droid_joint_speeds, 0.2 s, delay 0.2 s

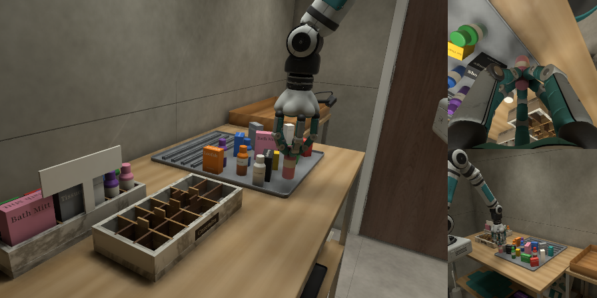R joints 6 20 128 0 31 -83, 464 -44 111, 1 0 -100, 23 97 0, 15, tips 0 -15 147, 14 -4 146, 9 12 147, -9 12 146, -15 -5 146. Torso joints 721. Base. Camera 377 707 354, 32 -89 -32, -94 -35 5

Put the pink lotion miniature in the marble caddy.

[0.00, -0.01, 0.00, 0.00, 0.01, 0.00, 1.00, 0.000, 0.000, 0.000, 0.000, 0.000, 0.000, 0.000, 0.000, 0.000, 0.000, 0.000, 0.000, 0.000, 0.000, 0.000, 0.000, 0.000, 0.000, 0.00]
